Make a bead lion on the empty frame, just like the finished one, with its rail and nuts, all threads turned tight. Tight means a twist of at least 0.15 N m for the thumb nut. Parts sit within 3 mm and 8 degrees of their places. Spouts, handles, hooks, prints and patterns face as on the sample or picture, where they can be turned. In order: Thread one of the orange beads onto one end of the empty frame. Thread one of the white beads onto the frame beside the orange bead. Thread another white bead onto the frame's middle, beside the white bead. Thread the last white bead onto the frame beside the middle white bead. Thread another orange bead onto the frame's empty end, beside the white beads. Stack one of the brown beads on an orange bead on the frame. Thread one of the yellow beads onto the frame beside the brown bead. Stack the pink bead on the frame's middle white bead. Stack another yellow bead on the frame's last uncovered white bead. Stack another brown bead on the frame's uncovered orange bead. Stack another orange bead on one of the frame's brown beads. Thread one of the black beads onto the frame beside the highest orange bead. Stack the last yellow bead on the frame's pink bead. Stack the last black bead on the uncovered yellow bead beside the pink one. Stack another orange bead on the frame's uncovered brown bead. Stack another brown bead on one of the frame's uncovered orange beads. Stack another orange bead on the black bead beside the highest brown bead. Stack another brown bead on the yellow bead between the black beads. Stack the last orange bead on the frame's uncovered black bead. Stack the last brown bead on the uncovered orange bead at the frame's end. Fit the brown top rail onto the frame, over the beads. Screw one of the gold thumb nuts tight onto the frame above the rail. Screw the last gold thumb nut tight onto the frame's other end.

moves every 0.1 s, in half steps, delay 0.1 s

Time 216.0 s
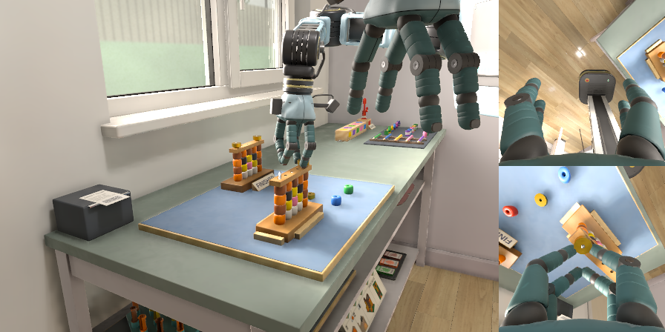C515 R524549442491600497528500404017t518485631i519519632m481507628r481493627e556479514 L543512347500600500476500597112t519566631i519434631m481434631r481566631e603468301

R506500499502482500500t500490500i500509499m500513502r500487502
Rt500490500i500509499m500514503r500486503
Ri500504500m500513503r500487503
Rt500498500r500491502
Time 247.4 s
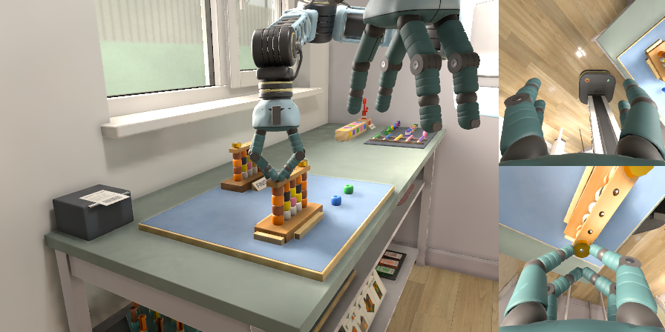C515 R515549417499600492599500487017t518483631i519517631m481506627r481495627e544477491 L543512347500600500477500597112t519566631i519434631m481434631r481566631e603468301

hold
hold
R502498500
R502498500500504500500
R500498500500516500500
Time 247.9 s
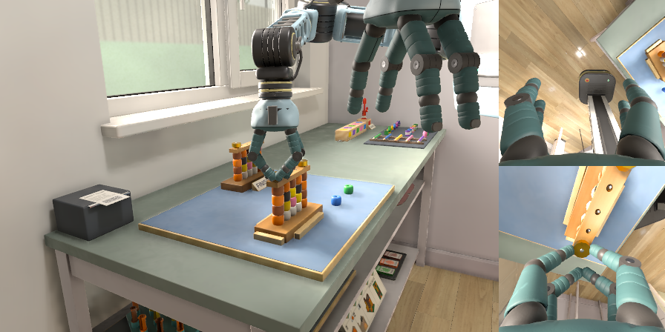C515 R514549417499600492599500484017t518483631i519517631m481506627r481495627e544477491 L543512347500600500476500597112t519566631i519434631m481434631r481566631e603468301

R496498501500534500500
R493498504500560500500
R491498504500578500500e500486494
R491498506500576502500
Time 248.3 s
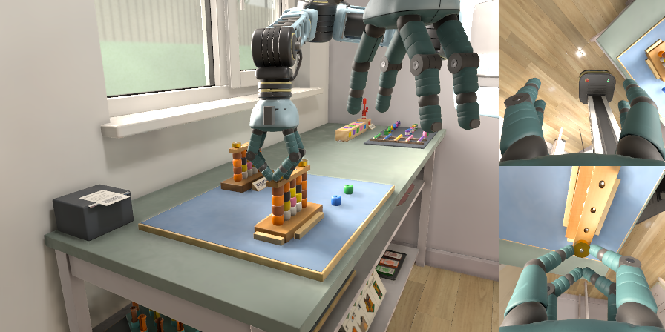C515 R513549417497600492592500462017t518483631i519517631m481506627r481495627e544476490 L543512347500600500477500597112t519566631i519434631m481434631r481566631e603468301

R493498506500562502500i499477490
R497498505500538500500i499477490
R499498502500520500500i498477490
Ri498477490
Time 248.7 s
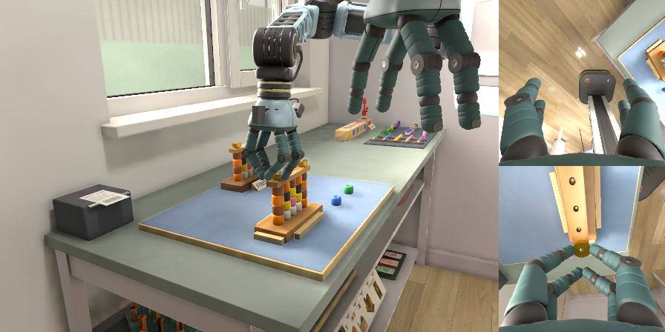C515 R512549418494600493575500434018t517483631i519517631m481506627r481495627e544474490 L543512347500600500476500597112t519566631i519434631m481434631r481566631e603468301

Ri498477490
Ri498476489
Ri498477490
R505500503500498500500t500508497i499486494m500495497r500505497
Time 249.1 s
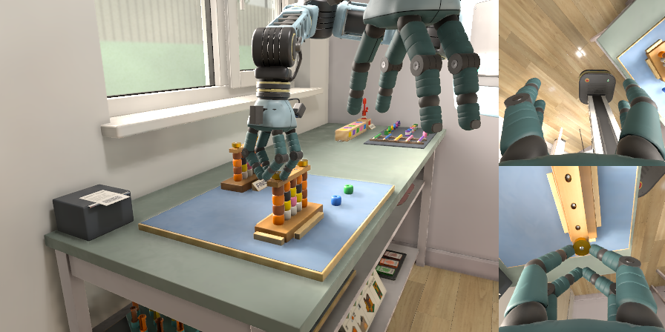C515 R512549418494600494574500432017t518484631i519517631m481506627r481495627e544474490 L543512347500600500476500597112t519566631i519434631m481434631r481566631e603468301

R505500503500494500500t500501500i500498500m500499500r500501500
R504500501500490500500t500498500i500502500m500502500r500498500
R504498501500484500500t500496500i500504500m500504500r500496500
R504498501500482500500t500492499i500507499m500510501r500489501
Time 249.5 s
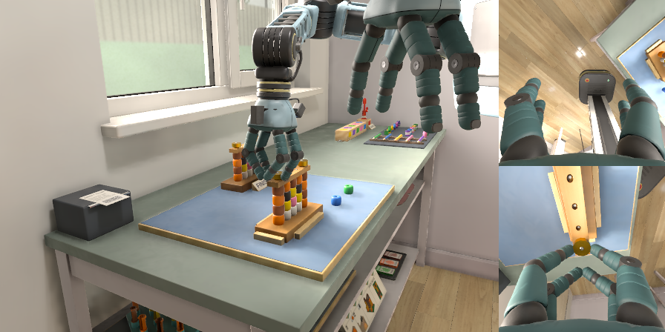C515 R512549418494600493576500435021t518482631i519519632m481508627r481493627e544474490 L543512347500600500476500597112t519566631i519434631m481434631r481566631e603468301

R504498501t500491500i500508500m500513503r500486503
Rt500495500i500505500m500513503r500486503
Ri500502500r500490503
Rm500506502r500493502
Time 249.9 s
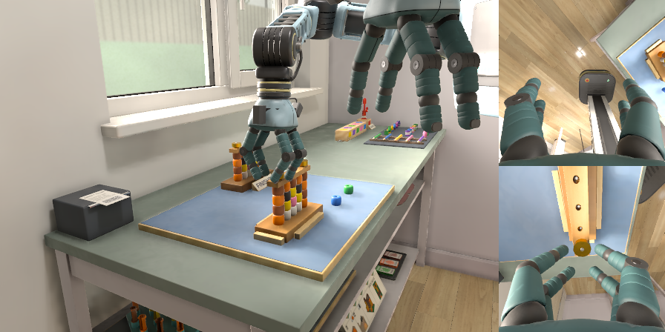C515 R512549418495600493580500440036t518474631i519526631m481520630r481480630e544475490 L543512347500600500477500597112t519566631i519434631m481434631r481566631e603468301

Rm500504501
Rt501499501i500501500m500504501r500496501
R502480501m500503500r500497500
R505456503500504500500t500497500i500504500m500505500r500495500
R516444506500516500500t500489500i500512500m500512500r500488500
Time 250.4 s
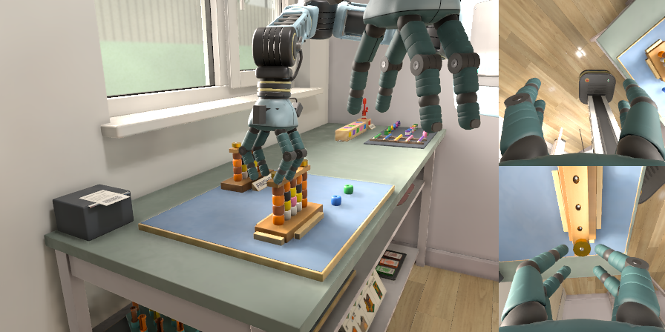C515 R512548418495600493580500440037t519473631i519526631m481526631r481474631e544474490 L543512347500600500477500597112t519566631i519434631m481434631r481566631e603468301

R532450511500530500500
R541466515500542500500
R546478518500548500500
R548486519500548500500
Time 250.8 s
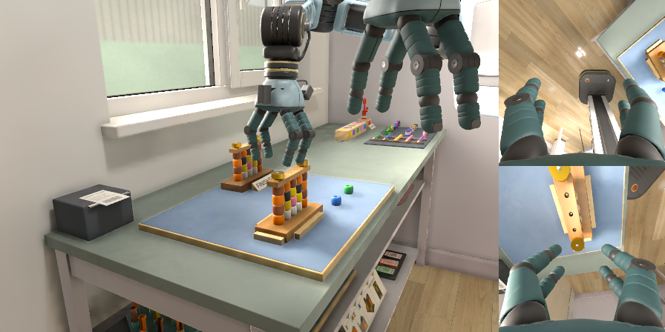C515 R517540419493600494568500427058t519463631i519537631m481537631r481463631e547469494 L543512347500600500476500597112t519566631i519434631m481434631r481566631e603468301

R548490519500548498500
R548492519500548498500
R548492519500548498500
R550492518500548500500e514480513
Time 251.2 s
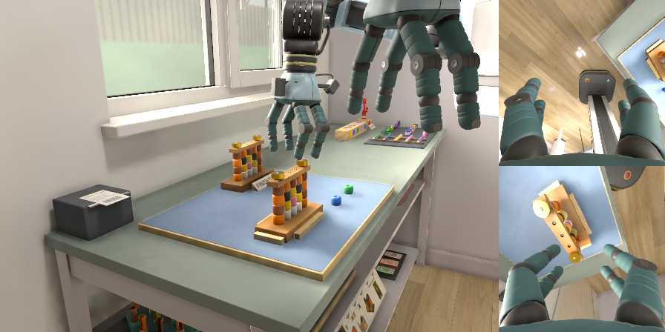C515 R524538422492600495548500412059t519462631i519538631m481537631r481463631e549468497 L543512347500600500476500597112t519566631i519434631m481434631r481566631e603468301

R550492518500548500500e513482511
R543492516500542500500
R534494512501534498500
R527496510501524498500
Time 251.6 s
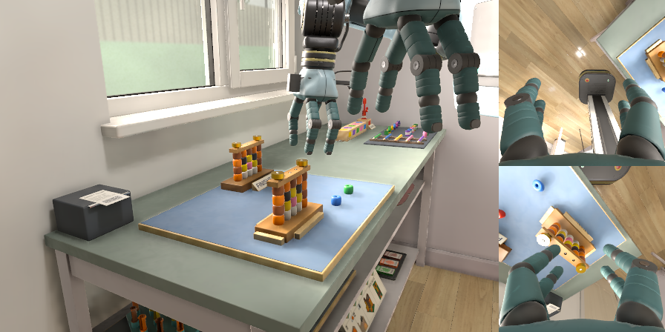C515 R533537426491600498519500402059t519462631i519538631m481537631r481463631e551465500 L543512347500600500476500597112t519566631i519434631m481434631r481566631e603468301

R535498500501516496500e522426472
R530498505500520498500e561352437
R532492513500530500500e590320414
R526488520500538502500e601346411
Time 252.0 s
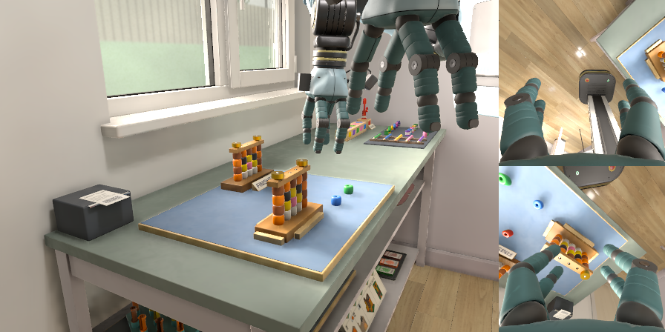C515 R538537426492600499508500400059t519462631i519538631m481538631r481463631e559446493 L542512348500600500476500597112t519566631i519434631m481434631r481566631e602468301

R523486519500534502500e582398430
R518490514500524500500e554442452
R510494508500514500500e527476477
Re510492489
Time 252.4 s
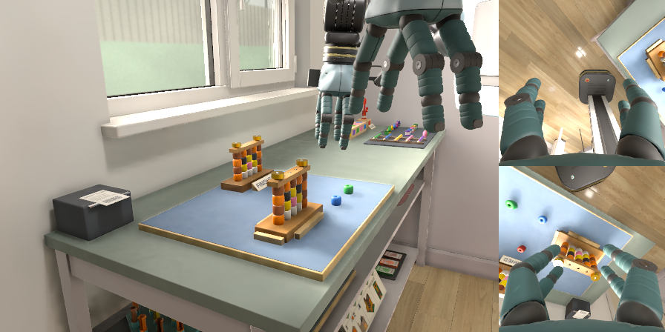C515 R542535429492600501489500401059t519462631i519538631m481538631r481462631e571432483 L543512347500600500476500597112t519566631i519434631m481434631r481566631e602468301

hold
hold
hold
hold
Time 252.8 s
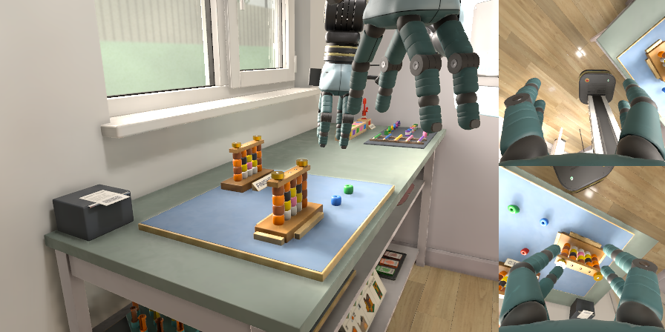C515 R542535429492600501487500401059t519462631i519538631m481538631r481462631e571432483 L543512347500600500477500597112t519566631i519434631m481434631r481566631e602468301

hold
hold
hold
hold
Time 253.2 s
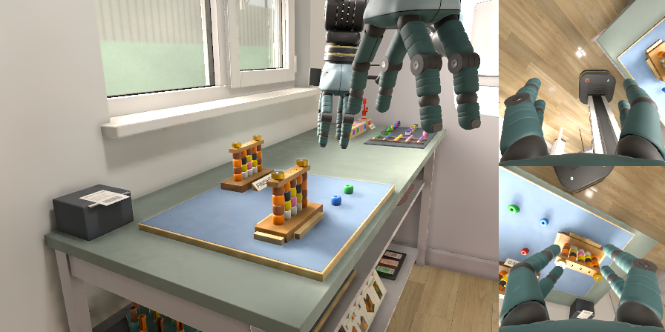C515 R542535429492600501488500401059t519462631i519538631m481538631r481462631e571432483 L543512347500600500476500597112t519566631i519434631m481434631r481566631e602468301

hold
hold
hold
hold
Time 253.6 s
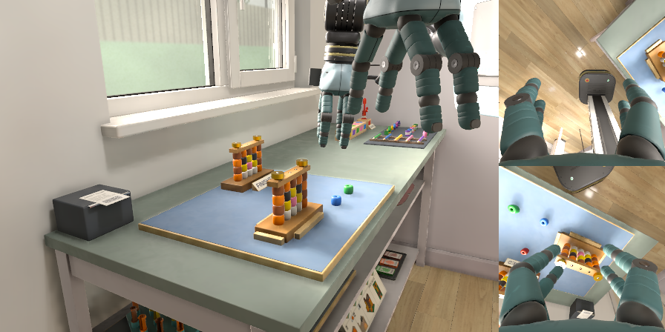C515 R542535429492600501488500401059t519462631i519538631m481538631r481462631e571432483 L543512347500600500476500597112t519566631i519434631m481434631r481566631e603468301

done
